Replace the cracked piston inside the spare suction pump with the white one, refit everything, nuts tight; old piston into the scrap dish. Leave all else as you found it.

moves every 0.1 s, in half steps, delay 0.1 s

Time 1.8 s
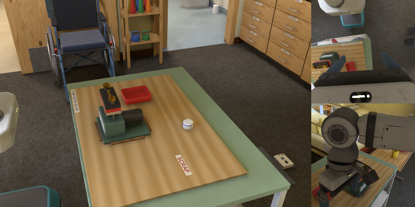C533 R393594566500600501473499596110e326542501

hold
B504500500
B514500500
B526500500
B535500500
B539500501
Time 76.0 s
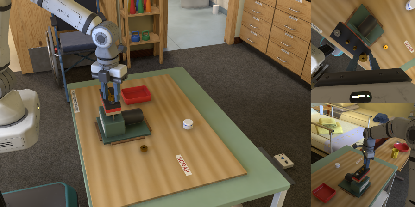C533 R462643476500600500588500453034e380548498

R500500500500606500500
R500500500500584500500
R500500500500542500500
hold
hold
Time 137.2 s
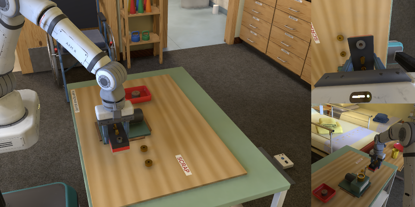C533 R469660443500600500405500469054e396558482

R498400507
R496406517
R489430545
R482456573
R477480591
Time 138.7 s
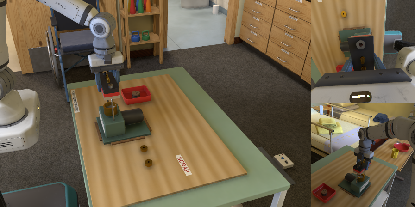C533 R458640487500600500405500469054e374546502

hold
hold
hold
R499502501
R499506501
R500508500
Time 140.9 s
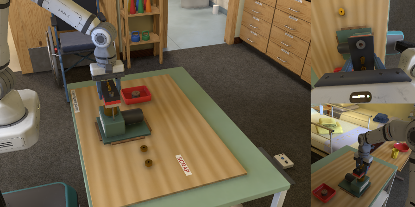C533 R458648487500600500405500469054e378547501

hold
R500496500
hold
R499498499
R500508500
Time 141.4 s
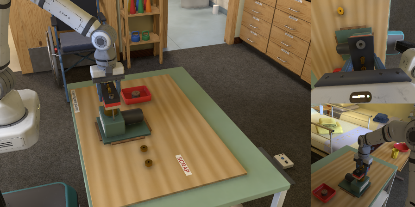C533 R458650487500600500405500469054e378547501

R500518500
R500524500
R497522500
R497514500
hold
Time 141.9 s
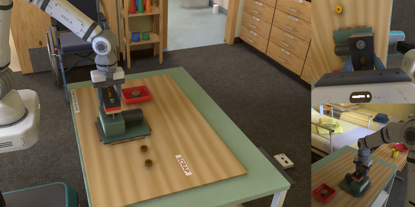C533 R458655487500600500405500469054e381548501

hold
R500500500500500500518
hold
hold
hold
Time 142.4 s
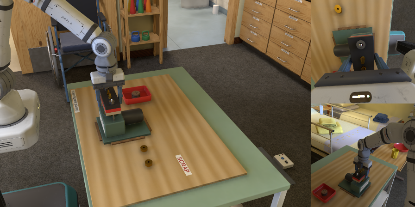C533 R458656487500600500405500469070e381548501

R500494500
R500468500
R500440500
R501418499
R509412492500500500464
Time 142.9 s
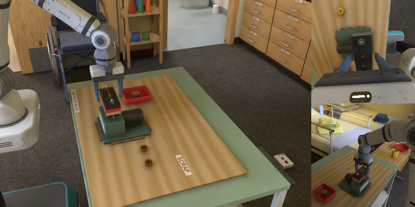C533 R458647487500600500405500469072e378547501

R536436465
R565468435
R586492416
R591498412
R588500412
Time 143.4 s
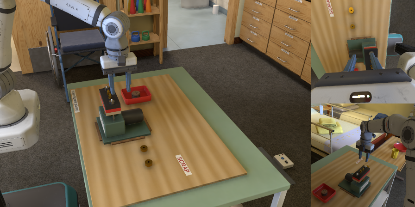C533 R473635473500600500405500469039e385549497

R585510415
R567536434
R545562457
R521578481
R506586495
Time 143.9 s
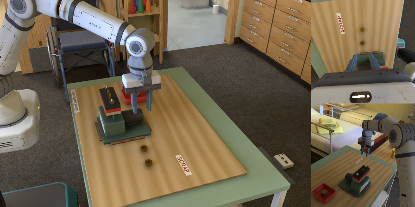C533 R490644456500600500405500469036e404562487

R500588500
R499588501
R500590500
R499586501
R497576500
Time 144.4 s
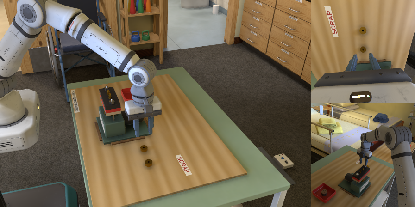C533 R490668456500600500405500469036e411568484

R499560499
R500534500
hold
hold
hold
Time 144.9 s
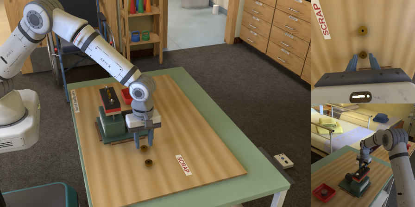C533 R490679456500600500405500469036e416572483

R500508500
R499518501
R499524501
R500522500
R500514500
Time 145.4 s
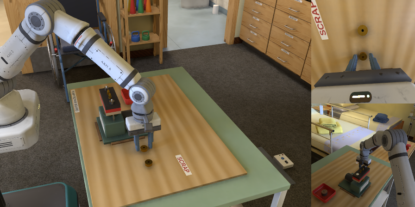C533 R490683456500600500405500469036e417573482

hold
hold
R500498500500500500464
hold
hold
hold
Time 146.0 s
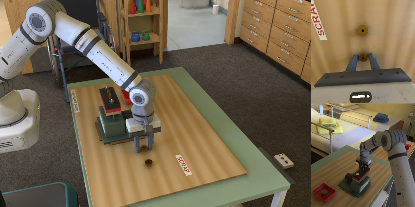C533 R490684456500600500405500469031e417574482

hold
hold
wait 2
R500488500
R500474500
R500464500
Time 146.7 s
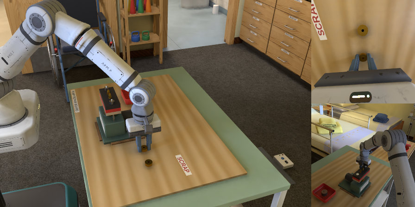C533 R490683456500600500405500469023e417574482

R499464499
R500476500
R500490500
hold
hold
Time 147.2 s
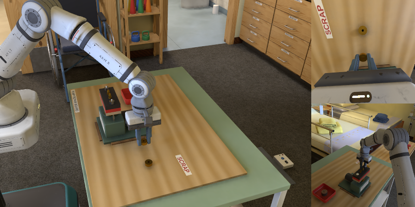C533 R490676456500600500405500469023e415571483

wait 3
R500500500
hold
R500500500
hold
R500494500
R500470500
R500440500
R499416499
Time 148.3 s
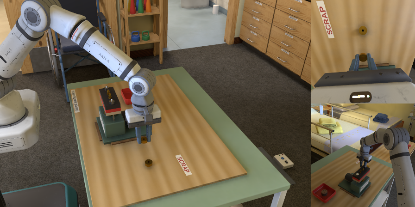C533 R490672456500600500405500469023e414570483

R500404500
R500400500
R499400501
R496400504
R487408515500504500500
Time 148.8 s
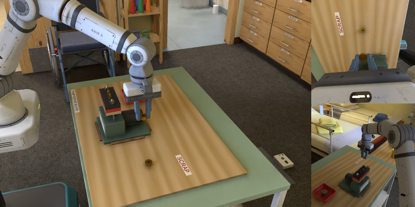C533 R490647456500600500405500469023e406563486

R462432545500512500500
R438460575500520500500
R423482594500524500500
R419496598501524501500
R417502597501524501500
